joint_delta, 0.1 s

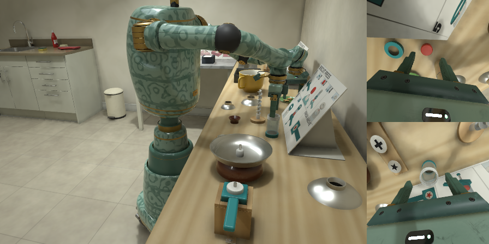R joints 98 8 -113 73 -106 82 -140, 519 -32 917, 0 -2 -100, 0 100 -2, 84. L joints 57 29 -41 68 91 -123 -5, 566 293 885, -1 0 -100, -93 -36 1, 62. Torso joints 351. Base. Camera 625 -1122 1318, -40 83 -39, 91 42 -4

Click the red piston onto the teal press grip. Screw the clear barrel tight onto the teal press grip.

L496500501499491510493500 B500500500
